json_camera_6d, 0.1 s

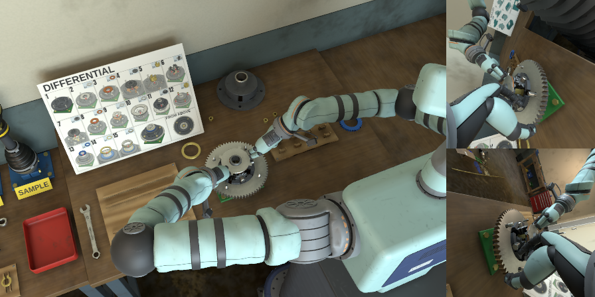R 101 9 1267, -23 25 94, -80 50 -33, 27, tips 13 12 104, 13 66 105, 5 37 62. L -23 89 1220, -21 23 95, -80 52 -30, 25, tips 12 -14 104, 12 -65 105, 6 -37 53. Base. Camera 1180, -1 -52 -85
{"right": {"position": [0.101, 0.009, 1.267], "rotation": [0.555, 0.828, -0.078, -0.798, 0.504, -0.330], "gripper": 0.027, "thumb": [0.013, 0.012, 0.104], "index": [0.013, 0.066, 0.105], "middle": [0.005, 0.037, 0.062]}, "left": {"position": [-0.023, 0.089, 1.220], "rotation": [0.563, 0.823, -0.077, -0.800, 0.518, -0.303], "gripper": 0.025, "thumb": [0.012, -0.014, 0.104], "index": [0.012, -0.065, 0.105], "middle": [0.006, -0.037, 0.053]}, "base": [0.000, 0.000, 0.000]}

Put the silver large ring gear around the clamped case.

{"right": {"position": [0.100, 0.011, 1.269], "rotation": [0.556, 0.827, -0.081, -0.799, 0.506, -0.324], "gripper": 0.031, "thumb": [0.013, 0.013, 0.104], "index": [0.013, 0.077, 0.105], "middle": [0.005, 0.037, 0.063]}, "left": {"position": [-0.024, 0.089, 1.222], "rotation": [0.562, 0.823, -0.082, -0.799, 0.515, -0.310], "gripper": 0.029, "thumb": [0.012, -0.013, 0.104], "index": [0.012, -0.073, 0.105], "middle": [0.006, -0.038, 0.053]}, "base": [0.000, 0.000, 0.000]}
